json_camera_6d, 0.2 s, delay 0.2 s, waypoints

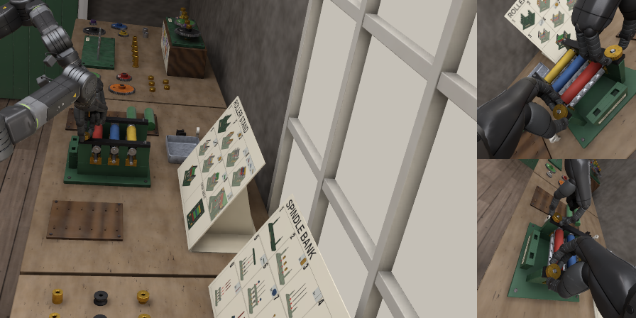R -431 -70 1739, -14 89 44, 13 -42 90, 22, tips 15 28 124, 24 65 126, 6 64 125, -11 42 56, -22 42 51. L -457 -144 1877, -16 88 44, -98 -19 4, 22, tips 18 -27 125, 24 -66 126, 5 -63 125, -10 -43 56, -22 -42 51. Base. Camera 918, 15 -88 -45
{"right": {"position": [-0.431, -0.070, 1.739], "rotation": [-0.981, -0.186, 0.054, 0.130, -0.424, 0.896], "gripper": 0.022, "thumb": [0.015, 0.028, 0.124], "index": [0.024, 0.065, 0.126], "middle": [0.006, 0.064, 0.125], "ring": [-0.011, 0.042, 0.056], "little": [-0.022, 0.042, 0.051]}, "left": {"position": [-0.457, -0.144, 1.877], "rotation": [-0.120, 0.430, -0.895, -0.980, -0.193, 0.039], "gripper": 0.022, "thumb": [0.018, -0.027, 0.125], "index": [0.024, -0.066, 0.126], "middle": [0.005, -0.063, 0.125], "ring": [-0.010, -0.043, 0.056], "little": [-0.022, -0.042, 0.051]}, "base": [0.000, 0.000, 0.000]}

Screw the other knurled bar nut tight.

{"right": {"position": [-0.431, -0.070, 1.740], "rotation": [-0.981, -0.186, 0.054, 0.129, -0.423, 0.897], "gripper": 0.007, "thumb": [0.017, 0.048, 0.118], "index": [0.022, 0.056, 0.123], "middle": [0.006, 0.055, 0.122], "ring": [-0.011, 0.043, 0.055], "little": [-0.021, 0.041, 0.051]}, "left": {"position": [-0.458, -0.144, 1.876], "rotation": [-0.126, 0.428, -0.895, -0.980, -0.196, 0.045], "gripper": 0.030, "thumb": [0.017, -0.023, 0.125], "index": [0.024, -0.071, 0.126], "middle": [0.005, -0.068, 0.125], "ring": [-0.010, -0.041, 0.057], "little": [-0.021, -0.041, 0.051]}, "base": [0.001, 0.000, 0.000]}
